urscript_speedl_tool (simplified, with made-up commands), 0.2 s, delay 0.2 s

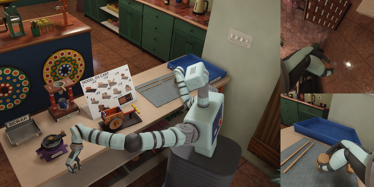R 374 1202 1851, -30 87 40, 81 0 59, 19, tips 13 17 105, 13 60 106, 5 38 54. L -281 1092 782, 35 92 -19, 60 -7 79, 9, tips 12 -24 104, 13 -55 105, 6 -37 62. Base. Camera 2088, 2 60 80, 100 -4 0

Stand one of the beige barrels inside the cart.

right: speedl(in_tool([0.030, -0.120, -0.085, 0.27, -0.01, -0.40]), a=5)
right: rq_move(244)
right: set_thumb([0.000, 0.000, 0.000])
right: set_index([0.000, 0.000, 0.000])
right: set_middle([0.000, 0.000, 0.000])
left: speedl(in_tool([0.000, 0.000, 0.000, 0.00, 0.00, 0.00]), a=5)
left: rq_move(226)
left: set_thumb([0.000, 0.000, 0.000])
left: set_index([0.000, 0.000, 0.000])
left: set_middle([0.000, 0.000, 0.000])
set_base([0.000, 0.000, 0.00])
